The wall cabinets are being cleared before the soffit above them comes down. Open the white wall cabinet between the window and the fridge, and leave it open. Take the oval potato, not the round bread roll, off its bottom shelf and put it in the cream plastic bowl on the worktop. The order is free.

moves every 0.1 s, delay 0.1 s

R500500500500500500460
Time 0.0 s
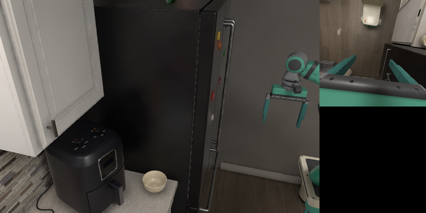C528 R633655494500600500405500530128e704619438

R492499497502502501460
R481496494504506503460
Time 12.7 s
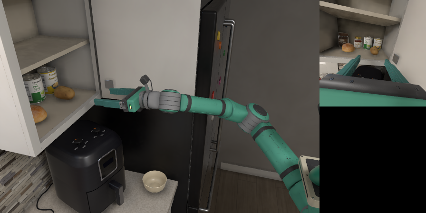C528 R438614484409512541541500591094e588640478

R456502524500501501500
R461502522
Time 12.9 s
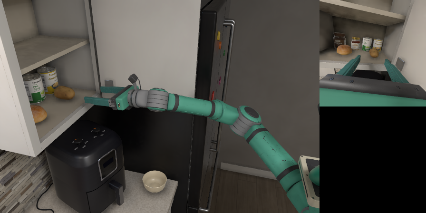C528 R428614489410511541541500591094e580641474

R471503517500501501500
R481502511
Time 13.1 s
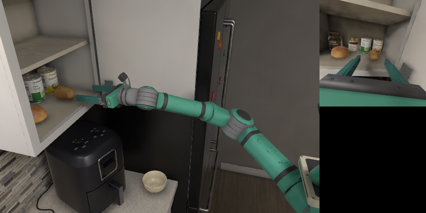C528 R420615493410511542542500591094e573642471

R489501507
R494501505
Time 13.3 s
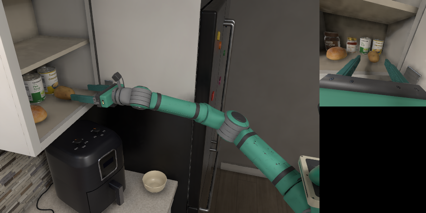C528 R416615495410511542542500591094e571642469

R498500503
hold
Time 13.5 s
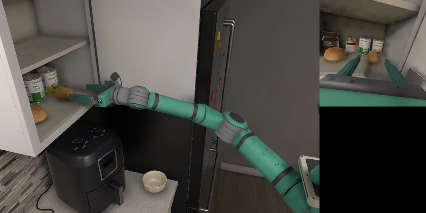C528 R415615496410511542542500591094e570642469

hold
hold
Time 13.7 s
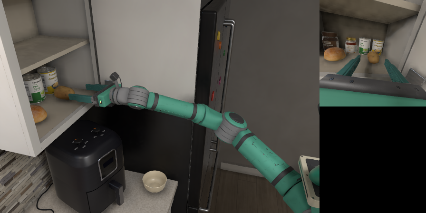C528 R415615496410511542542500591094e570642469

R491502507500498500500
R482504513500496499500
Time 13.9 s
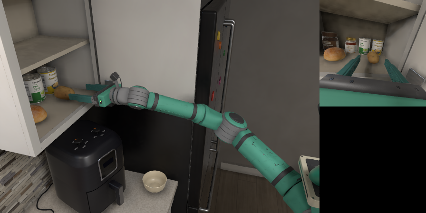C528 R414615497409511541541500591094e569643468

R478506515500496499500
R478504514500496500500
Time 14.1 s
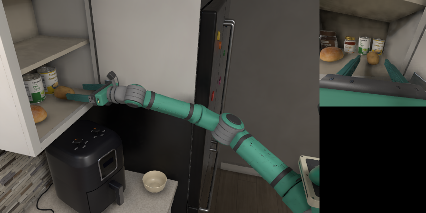C528 R409616501408512538538500592094e565643465

R478505512
R480504510500499500500
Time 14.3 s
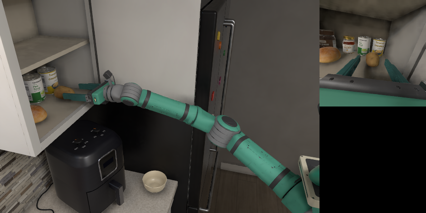C528 R403618504407512536536500593094e559643461

R481504508
R483504507
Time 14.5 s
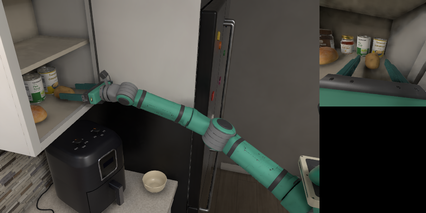C528 R399619506407512535536500593094e554644456

R485503505
R488503506
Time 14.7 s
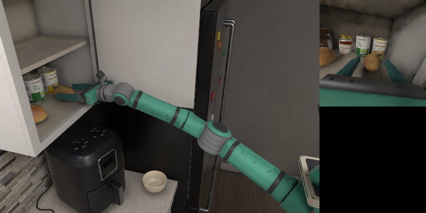C528 R396619506407512535536500593094e549644451

R492502504
R495501502
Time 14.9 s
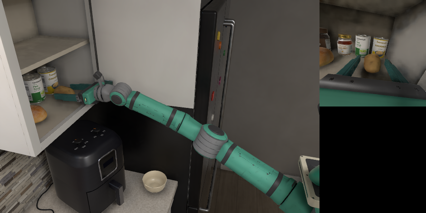C528 R395620507407512535536500593094e545643446

hold
hold
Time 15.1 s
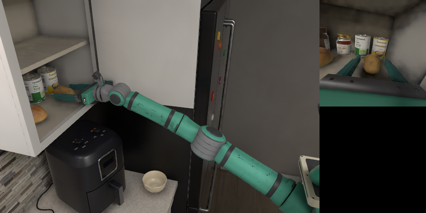C528 R394620507407512536536500593094e544643444

hold
R500500501500500500460
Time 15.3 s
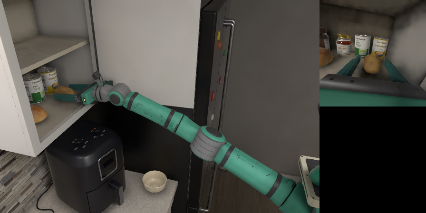C528 R394620507407512536536500593094e544643444

R500500501500500500460
R500500500500500500460
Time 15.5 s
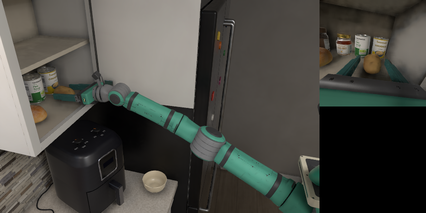C528 R394620507407512536536500593065e543643444

R500500500500500500460
R500500500500500500490
R500500500500500500490
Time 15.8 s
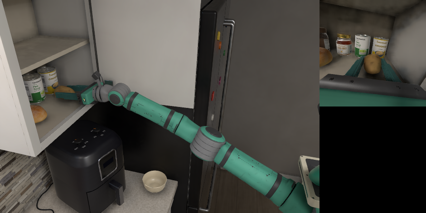C528 R394620507407512536536500593065e543643444

R500500500500500500490
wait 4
R507489497
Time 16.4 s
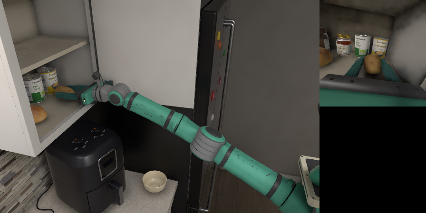C528 R394620508407512536536500593065e543643444

R515480493500501499500
R523482488
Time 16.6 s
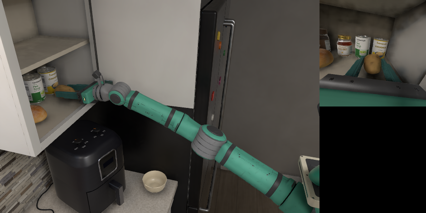C528 R398615505408512537537500593065e548641449

R525491482499500499500
R529497482499501499500
